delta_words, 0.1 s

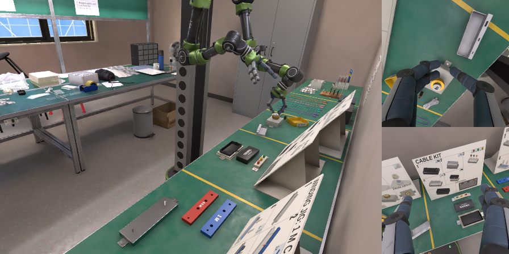R 359 227 1053, 48 65 -59, -78 1 -63, 126, tips 0 -75 146, 12 74 147, -12 74 147. L 538 477 1283, 5 100 -4, -97 6 23, 17, tips 0 17 144, 12 -18 145, -12 -18 145. Base. Camera 596, 2 43 90, 100 -5 0

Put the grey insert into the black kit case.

R right 0t500500500i500500500m500500500 L left 36 down 5 near 15 cw 4 open 9t500505502i500496501m500496501 B500500500
